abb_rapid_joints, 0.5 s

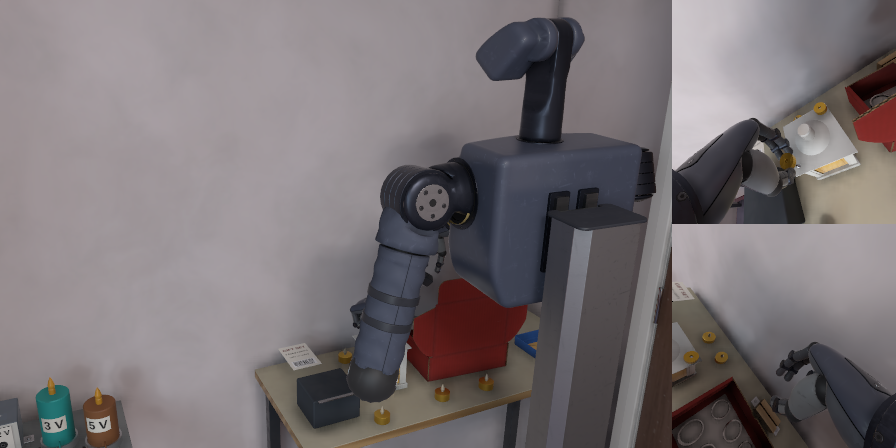R joints 72 38 -96 101 41 -52 56, 556 -85 1040, 0 0 -100, 91 42 0, 29, tips 15 25 125, 24 69 126, 6 69 125, -10 40 66, -21 39 60. L joints -7 17 -29 118 -14 -77 44, 410 145 940, -1 0 -100, -99 -17 1, 17, tips 15 -31 124, 24 -63 126, 7 -63 124, -10 -43 56, -22 -42 51. Torso joints 900. Camera -878 737 1721, 88 -34 -33, -36 -93 0
T_ROB_R: MoveAbsJ [71.8,37.6,-95.7,101.3,41.5,-51.6,55.7], vmax, fine, tool0;
T_ROB_R: g_MoveTo 29.5;
T_ROB_R: Set_thumb [15.0,24.5,124.9];
T_ROB_R: Set_index [24.2,68.9,125.7];
T_ROB_R: Set_middle [6.1,69.1,125.4];
T_ROB_R: Set_ring [-9.8,40.0,66.0];
T_ROB_R: Set_little [-21.5,38.9,59.6];
T_ROB_L: MoveAbsJ [-7.0,16.8,-28.8,118.5,-13.6,-76.7,43.6], vmax, fine, tool0;
T_ROB_L: g_MoveTo 16.8;
T_ROB_L: Set_thumb [14.5,-31.1,123.8];
T_ROB_L: Set_index [24.2,-62.9,125.5];
T_ROB_L: Set_middle [6.5,-62.9,124.2];
T_ROB_L: Set_ring [-10.1,-42.6,55.9];
T_ROB_L: Set_little [-21.8,-41.7,50.6];
Set_torso [899.6];

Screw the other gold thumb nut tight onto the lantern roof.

T_ROB_R: g_MoveTo 29.3;
T_ROB_R: Set_thumb [15.1,24.5,124.9];
T_ROB_R: Set_middle [6.0,69.2,125.3];
T_ROB_R: Set_ring [-9.9,40.2,65.7];
T_ROB_R: Set_little [-21.3,38.9,59.7];
T_ROB_L: MoveAbsJ [-7.4,16.6,-28.9,117.0,-14.8,-75.0,44.4], vmax, fine, tool0;
T_ROB_L: g_MoveTo 2.2;
T_ROB_L: Set_thumb [16.5,-43.5,120.1];
T_ROB_L: Set_index [22.7,-55.7,123.3];
T_ROB_L: Set_middle [6.4,-58.7,122.5];
T_ROB_L: Set_ring [-10.3,-42.8,55.6];
T_ROB_L: Set_little [-21.4,-41.7,50.6];
